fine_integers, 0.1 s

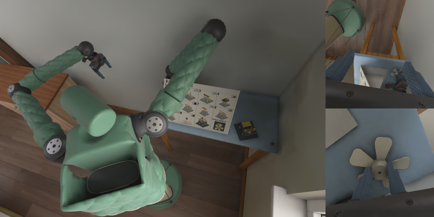R 579 -443 39, 0 0 -100, 78 63 0, 27. L 623 8 382, -12 -17 -98, 82 -58 0, 90. Base. Camera -312 -313 1296, 49 1 -87, -24 -96 -15
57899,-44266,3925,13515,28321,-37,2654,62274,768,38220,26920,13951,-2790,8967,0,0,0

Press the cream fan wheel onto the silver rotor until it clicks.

56601,-46377,6539,13398,28396,-28,1699,62264,797,38223,26925,13953,-2769,8967,-1,-3,-4
